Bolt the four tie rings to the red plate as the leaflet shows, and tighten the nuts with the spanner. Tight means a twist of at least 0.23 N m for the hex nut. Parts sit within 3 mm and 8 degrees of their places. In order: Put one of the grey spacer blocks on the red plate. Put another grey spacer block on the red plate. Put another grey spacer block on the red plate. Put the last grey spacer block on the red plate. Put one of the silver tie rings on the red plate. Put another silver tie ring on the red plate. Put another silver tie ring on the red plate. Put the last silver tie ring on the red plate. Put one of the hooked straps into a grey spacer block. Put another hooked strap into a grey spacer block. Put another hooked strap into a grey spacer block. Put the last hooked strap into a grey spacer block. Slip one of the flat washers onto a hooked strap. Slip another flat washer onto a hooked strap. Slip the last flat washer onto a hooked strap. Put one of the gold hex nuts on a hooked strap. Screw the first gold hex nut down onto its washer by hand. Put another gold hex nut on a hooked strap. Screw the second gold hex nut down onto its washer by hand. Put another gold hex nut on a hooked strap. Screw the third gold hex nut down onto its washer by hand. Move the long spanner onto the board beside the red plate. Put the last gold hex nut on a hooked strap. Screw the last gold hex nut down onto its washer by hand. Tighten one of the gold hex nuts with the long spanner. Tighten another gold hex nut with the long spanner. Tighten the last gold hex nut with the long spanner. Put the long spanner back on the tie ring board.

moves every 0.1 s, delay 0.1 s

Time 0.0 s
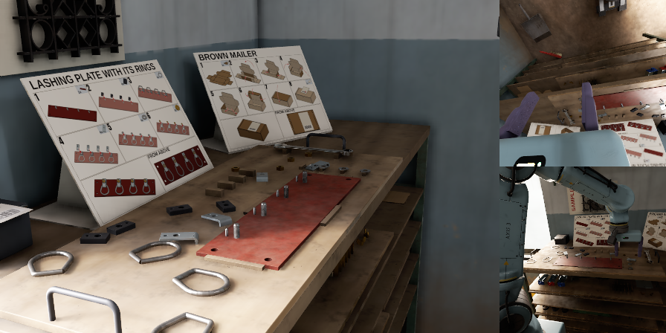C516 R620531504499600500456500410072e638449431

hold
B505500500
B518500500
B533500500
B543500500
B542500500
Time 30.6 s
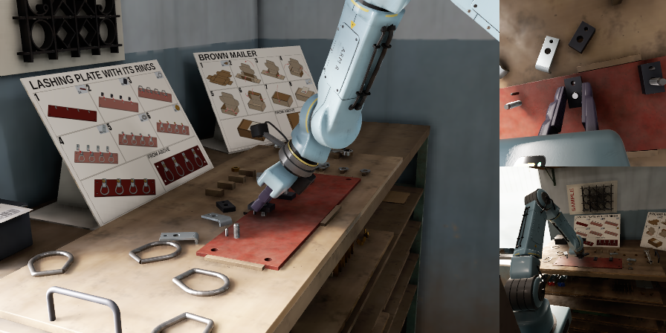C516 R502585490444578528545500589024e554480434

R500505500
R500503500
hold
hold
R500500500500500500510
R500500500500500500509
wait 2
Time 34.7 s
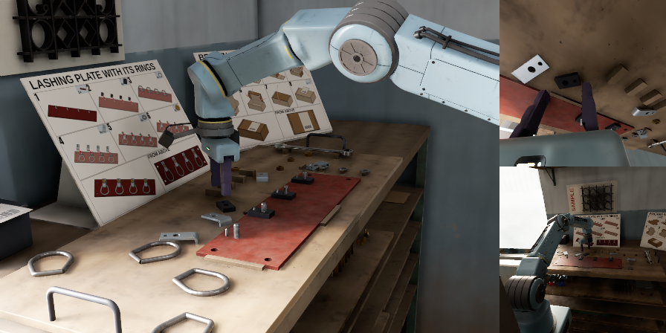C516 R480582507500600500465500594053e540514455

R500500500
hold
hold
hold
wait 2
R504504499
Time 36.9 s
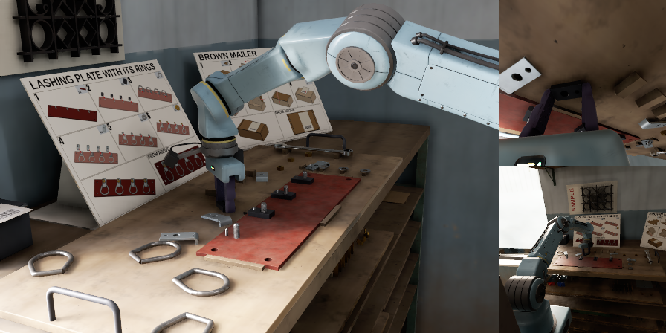C516 R483590506501600500465500594043e540514453

R500500500500501501490
hold
R500500500500500500500
hold
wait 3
R500490500
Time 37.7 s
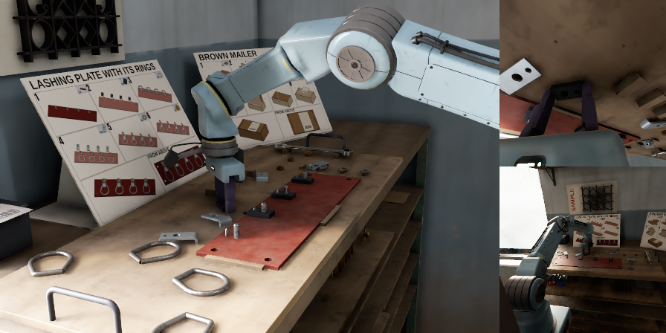C516 R483590506500600500466500594042e540514453

R500480497500499500500
R501473486500492500500
R503473472500484499500
R504481459500477499500
R504491450500473500500
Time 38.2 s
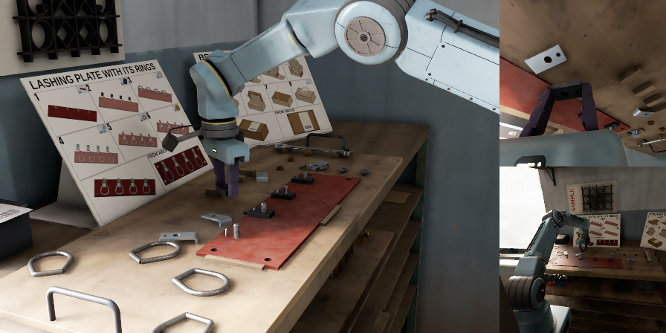C516 R484578495500600500446500584042e542501445

R505498448500472500500
R505499448499472499500
R505500455499475499500
R504501463500479500500
R503503475500486500500
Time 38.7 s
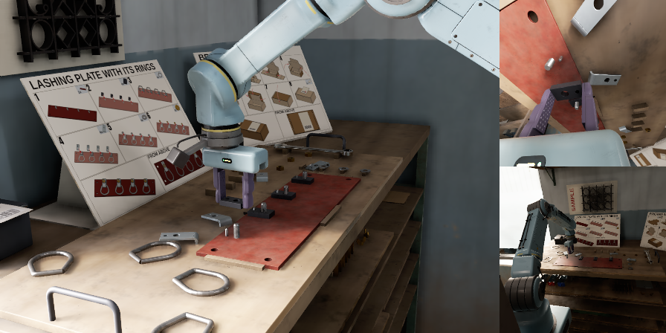C516 R486578470500600501413499549042e546488431

R501506487500494499500
R500505496499498499500
hold
hold
hold
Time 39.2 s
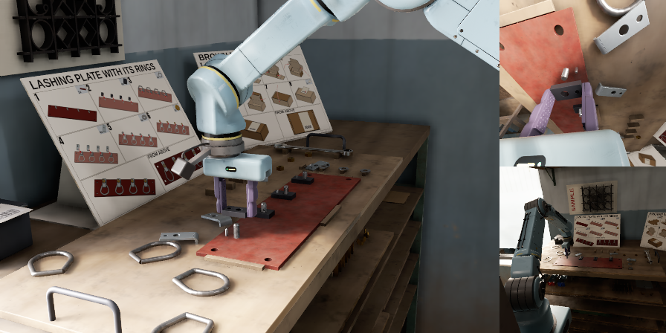C516 R486580467500600500410500544042e546488430

hold
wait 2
R498502495501501500500
R496504491
R496507492
R499509497
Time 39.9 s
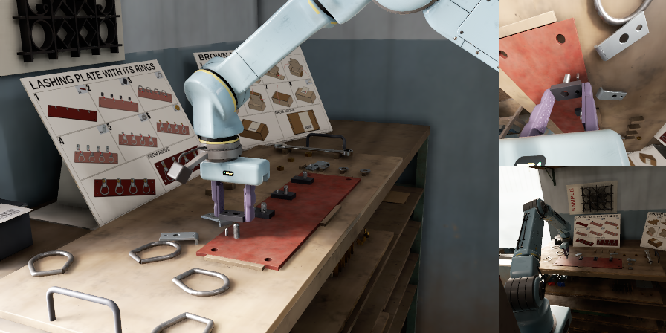C516 R485582464501600501411500545042e545489429

R500510499
R500509500
R500509500
R500509500
R500508500
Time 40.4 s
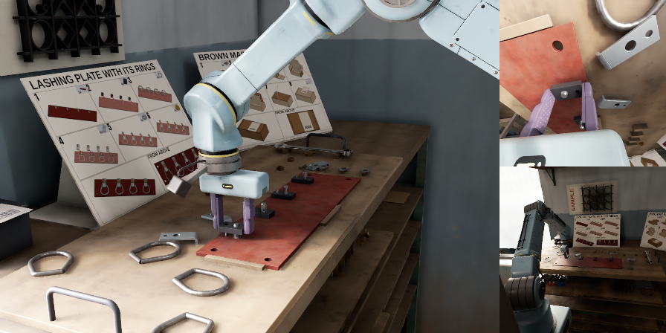C516 R485587464500600501411500545042e543492429

R500506500
R500503500
hold
hold
R500500500500500500510
R500500500500500500508
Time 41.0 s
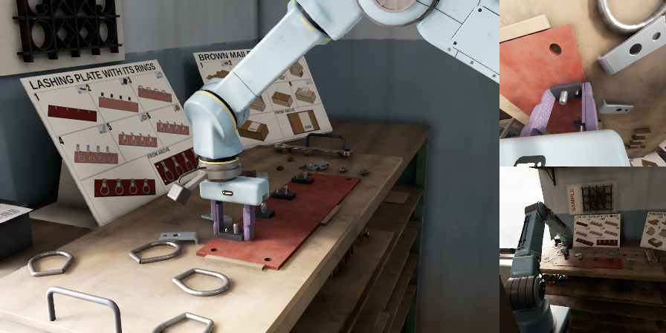C516 R485588464500600501411500545042e543492429

hold
hold
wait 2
R499499501
R498496501
R499486501
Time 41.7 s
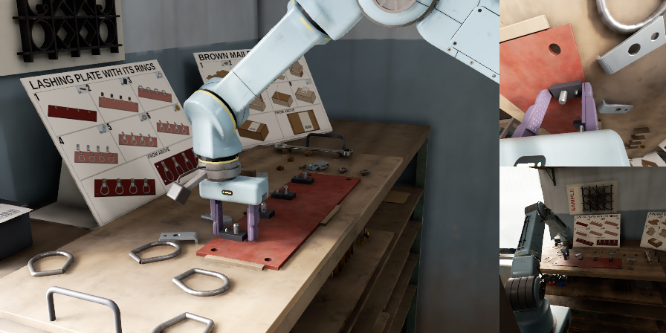C516 R484588464500600501411500545051e543492429

R499476497500500500469
R495470482
R489472465500499500500
R486482451500498500500
R485493445500498500500
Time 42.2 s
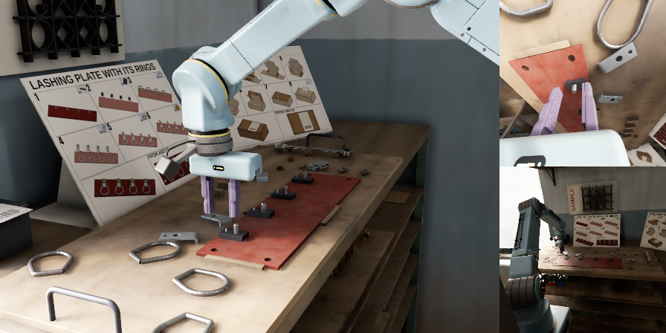C516 R480575451500600500410500544019e546487421

R484498441500497500500
R484500441500497500500
R484500441500497500500
R484500442
R484501442500498500500
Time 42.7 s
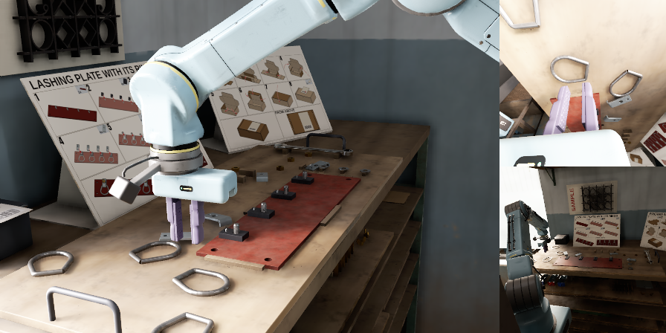C516 R471574419500600501408500539020e543490404

R484501442500497500500
R485504445
R487508452499498501500
R491513471
R496514489
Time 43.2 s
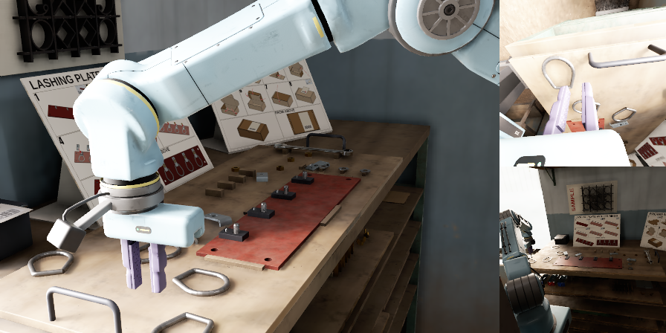C516 R463578393500600500407500536020e540500392

R499509498500500500500
hold
hold
R500500501
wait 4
R505504502
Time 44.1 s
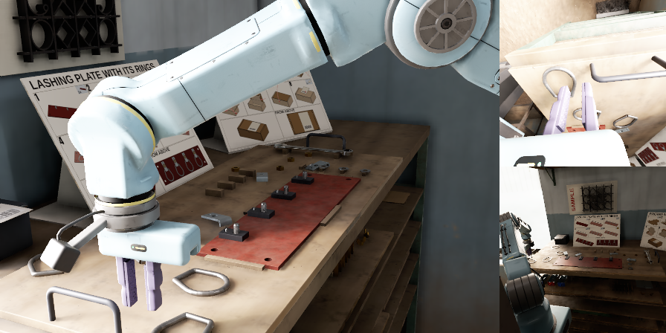C516 R463580393500600500407500536020e539501391

R509508504
R508510504
R506511502
R503512501
R502511500
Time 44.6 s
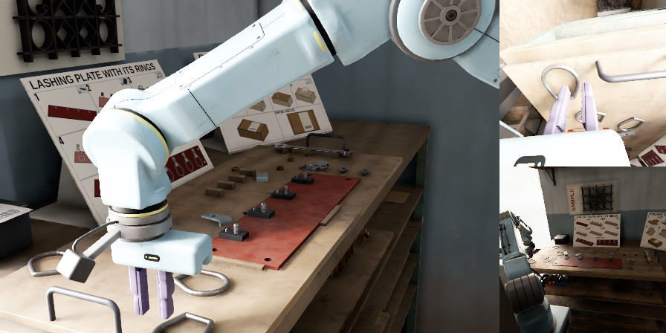C516 R466585394500600500407500536020e540500391

R500511500
R500509500
R500507500
R500506500
hold
